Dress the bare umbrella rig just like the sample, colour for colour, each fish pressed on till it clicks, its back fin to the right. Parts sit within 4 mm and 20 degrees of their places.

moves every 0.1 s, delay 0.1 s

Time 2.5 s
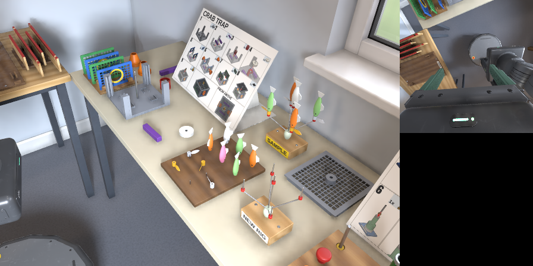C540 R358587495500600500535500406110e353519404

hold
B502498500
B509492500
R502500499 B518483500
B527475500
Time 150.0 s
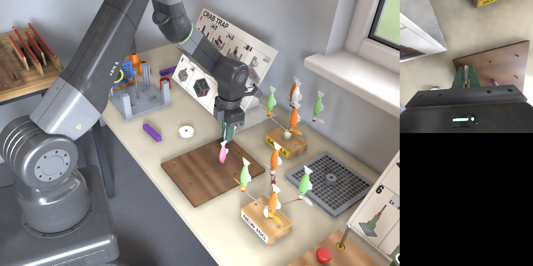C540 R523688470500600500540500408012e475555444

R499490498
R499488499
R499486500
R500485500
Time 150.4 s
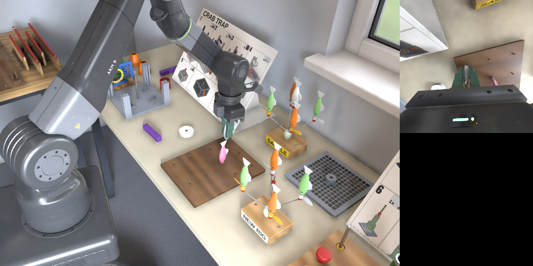C540 R523685470500600500540500408012e473552442

R500487499
R500490499
R500488499
R500483499
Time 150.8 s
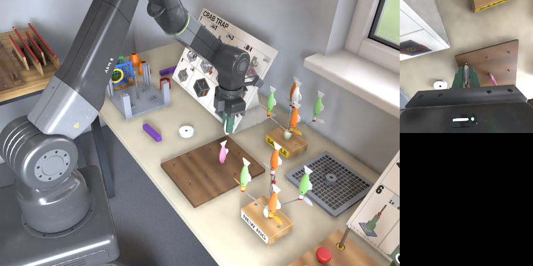C540 R523679470499600500540500408012e471550440

R500477500
R499473500
R500470500
R500469499500501500500
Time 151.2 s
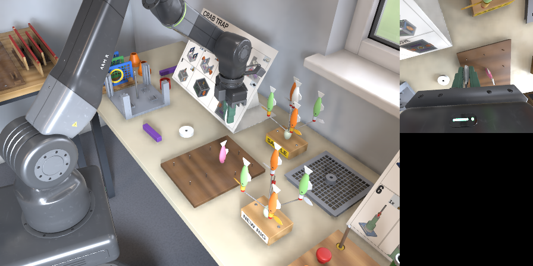C540 R523669470500600500540500408012e468545437

R500469498500502500500
R500469497500504500500
R501471492500510500500
R502473485500516500500
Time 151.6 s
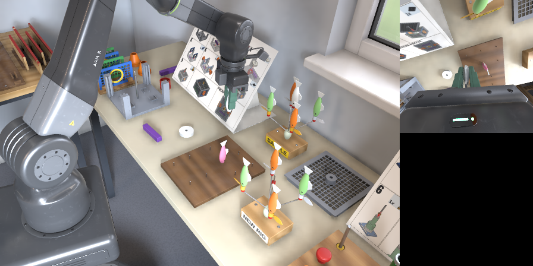C540 R523656470500600500535500406012e463539431

R503479477500518500500
R504485472500519500500
R505488471500519500500
R504489470499519500500
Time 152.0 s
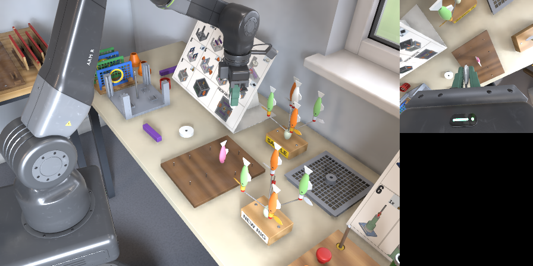C540 R525648460500600500508500400012e460535424

R504489469499518500500
R503489469500518500500
R503490470500519500500
R503490470500519500500
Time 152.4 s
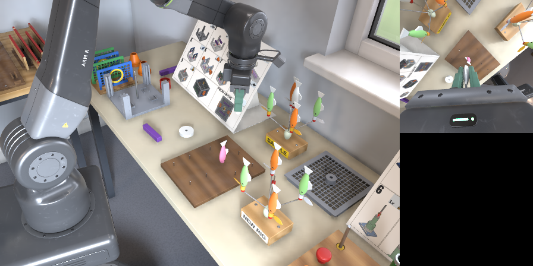C540 R527644447500600500481500402012e459531417

R503490471500518500500
R502489471500518500500
R502489471499519500500
R503489470499519500500
